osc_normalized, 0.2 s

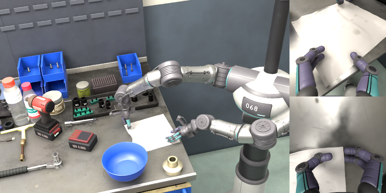R 292 -493 -4, 2 2 -100, -61 -80 -3, 17, tips 0 -14 82, 8 15 83, -8 15 82. L 264 -289 12, 23 -79 -57, -97 -21 -11, 44, tips 0 28 96, 8 -27 97, -8 -28 97. Camera 1176 256 985, -66 -48 -58, -55 83 -7

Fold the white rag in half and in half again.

[0.009, 0.011, 0.000, 0.000, 0.000, 0.000, 0.69, 0.000, 0.006, 0.000, 0.000, -0.008, 0.001, 0.000, -0.008, 0.001, 0.000, 0.000, 0.000, 0.000, 0.000, 0.000, -0.13, 0.000, 0.000, 0.000, 0.000, 0.000, 0.000, 0.000, 0.000, 0.000]
